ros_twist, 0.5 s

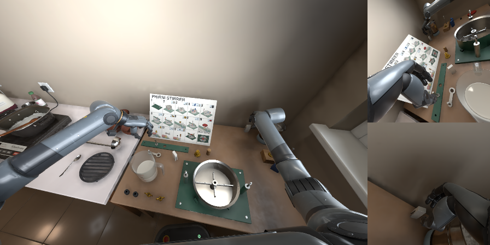R 659 -502 106, 9 -2 -100, 94 -33 9, 34, tips 17 21 123, 26 72 125, 6 72 124, -13 40 67. L 531 168 206, 0 -1 -100, -42 91 -1, 34, tips 16 -21 124, 26 -72 125, 6 -72 125, -13 -41 66. Base. Head -4 46. Camera 130 -6 698, 69 -5 -72, -7 -100 0

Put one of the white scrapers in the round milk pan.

right_twist: {linear: {x: 0.019, y: -0.003, z: -0.019}, angular: {x: 0.00, y: 0.00, z: 0.27}}
right_gripper: {position: 0.034}
right_thumb: {thumb_x: 0.000, thumb_y: 0.000, thumb_z: 0.000}
right_index: {index_x: 0.000, index_y: 0.000, index_z: 0.000}
right_middle: {middle_x: 0.000, middle_y: 0.000, middle_z: 0.000}
right_ring: {ring_x: 0.000, ring_y: 0.000, ring_z: 0.000}
left_twist: {linear: {x: 0.000, y: 0.000, z: 0.000}, angular: {x: 0.00, y: 0.00, z: 0.00}}
left_gripper: {position: 0.034}
left_thumb: {thumb_x: 0.000, thumb_y: 0.000, thumb_z: 0.000}
left_index: {index_x: 0.000, index_y: 0.000, index_z: 0.000}
left_middle: {middle_x: 0.000, middle_y: 0.000, middle_z: 0.000}
left_ring: {ring_x: 0.000, ring_y: 0.000, ring_z: 0.000}
cmd_vel: {linear: {x: 0.000, y: 0.000}, angular: {z: 0.000}}
head: {pan: 0.00, tilt: 0.00}
